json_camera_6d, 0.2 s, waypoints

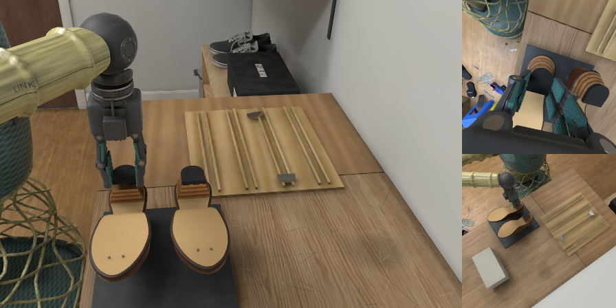R -187 30 793, -3 82 57, 99 -6 13, 41. Base. Camera 655, 3 -82 -58
{"arm": {"position": [-0.187, 0.030, 0.793], "rotation": [-0.140, -0.569, 0.810, 0.990, -0.056, 0.132], "gripper": 0.041}, "base": [0.000, 0.000, 0.000]}

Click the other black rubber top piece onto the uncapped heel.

{"arm": {"position": [-0.187, 0.035, 0.796], "rotation": [-0.140, -0.570, 0.810, 0.990, -0.056, 0.131], "gripper": 0.031}, "base": [0.000, 0.000, 0.000]}
